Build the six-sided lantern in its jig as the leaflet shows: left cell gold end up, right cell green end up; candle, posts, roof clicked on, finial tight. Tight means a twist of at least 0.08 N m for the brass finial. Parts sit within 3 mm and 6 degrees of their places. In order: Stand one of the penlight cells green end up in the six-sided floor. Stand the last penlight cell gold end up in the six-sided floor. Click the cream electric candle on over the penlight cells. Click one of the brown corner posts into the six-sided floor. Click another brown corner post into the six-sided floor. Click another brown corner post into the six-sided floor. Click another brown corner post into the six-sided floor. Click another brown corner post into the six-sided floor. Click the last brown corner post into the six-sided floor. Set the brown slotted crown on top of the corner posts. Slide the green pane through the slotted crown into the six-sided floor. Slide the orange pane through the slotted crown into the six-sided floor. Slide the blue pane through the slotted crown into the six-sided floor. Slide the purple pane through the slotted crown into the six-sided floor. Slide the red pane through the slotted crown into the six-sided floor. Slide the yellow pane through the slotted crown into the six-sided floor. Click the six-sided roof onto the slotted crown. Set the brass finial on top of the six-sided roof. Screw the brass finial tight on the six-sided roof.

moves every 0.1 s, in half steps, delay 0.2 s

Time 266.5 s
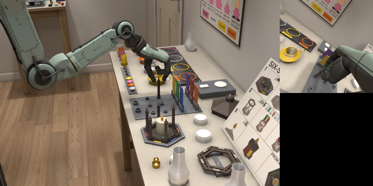C528 R518648565507600501599493512011t519535649i521578650m508552589r487548580e412615515

hold
hold
hold
hold
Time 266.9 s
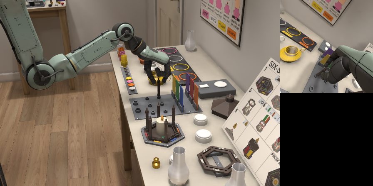C528 R517649565507600501599493512011t519535649i521578650m508552589r487548580e412615515

R499500497t500502500i500499500
Rt500506500i500496500
hold
Rt500505500i500495500
Rt500505500i501495500
Rt500505500i501495500
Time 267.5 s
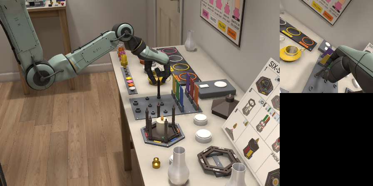C528 R517649565507600501599493512005t520539649i521575650m508552589r487548580e411615515

Rt500505500i501495500
Rt500502499i500498499
Rt500505498i500494498m500500498r500500498
Rt501509497i501491497m500499496r500500496
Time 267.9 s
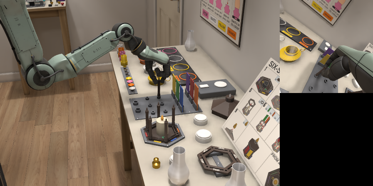C528 R517648565507600501599493512000t520543649i522571651m508552589r487548580e411615515

R500496500t501509497
R498478499t501510497i502491497m500500496r500500496
R500456500m500500496r500500497
R501432498m500500496r500500497
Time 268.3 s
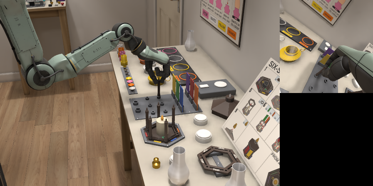C528 R517648565507600501599493512000t520544649i521569650m508552586r487549576e411615515

R501416492i501491497m500500496r500501497
R505412474t501510497i501490497m500500496r500501497
R509418450m500500496r500501497
R515442424r500501497
